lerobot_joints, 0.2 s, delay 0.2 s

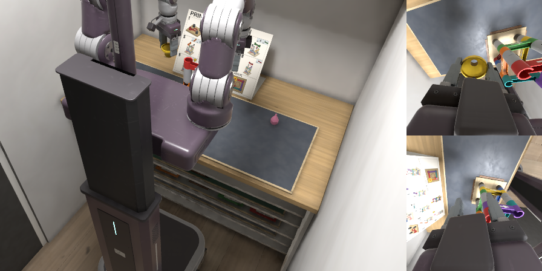R joints -10 17 31 92 1 39 80, 441 -117 305, -1 1 -100, -94 -34 0, 56. L joints -5 12 38 96 0 33 -18, 419 156 285, 1 0 -100, -40 -92 0, 56. Torso joints 843. Base. Camera -679 -491 1111, 64 27 -72, 45 -89 6
{"right_j1.pos": -10.4, "right_j2.pos": 17.2, "right_j3.pos": 31.3, "right_j4.pos": 92.4, "right_j5.pos": 0.9, "right_j6.pos": 39.3, "right_j7.pos": 79.7, "right_grip.pos": 60, "left_j1.pos": -5.2, "left_j2.pos": 12.0, "left_j3.pos": 38.4, "left_j4.pos": 96.2, "left_j5.pos": 0.1, "left_j6.pos": 32.6, "left_j7.pos": -18.1, "left_grip.pos": 60, "t1.pos": 842.9, "forward.pos": 0.0, "left.pos": 0.0, "turn_left.pos": 0.0}

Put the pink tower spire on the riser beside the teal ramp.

{"right_j1.pos": -0.5, "right_j2.pos": 29.3, "right_j3.pos": 32.7, "right_j4.pos": 84.1, "right_j5.pos": -0.3, "right_j6.pos": 34.1, "right_j7.pos": 55.1, "right_grip.pos": 60, "left_j1.pos": -13.8, "left_j2.pos": 4.0, "left_j3.pos": 32.2, "left_j4.pos": 98.5, "left_j5.pos": 0.4, "left_j6.pos": 45.1, "left_j7.pos": -9.7, "left_grip.pos": 49, "t1.pos": 842.9, "forward.pos": -0.1, "left.pos": 0.0, "turn_left.pos": 0.0}
